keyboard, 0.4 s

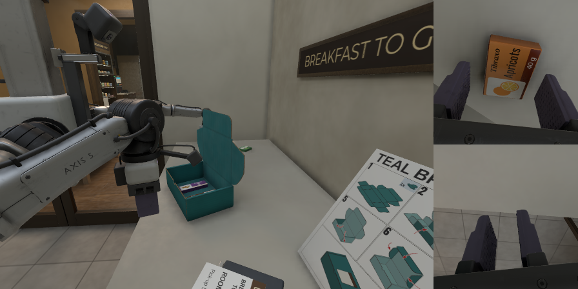R -143 235 347, 0 100 -1, 33 -1 -94, 26. L -67 371 1272, 0 100 0, -72 0 -70, 73. Base. Camera 408, 0 30 95, 100 2 0

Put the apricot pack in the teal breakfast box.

L> d1 f19 s1
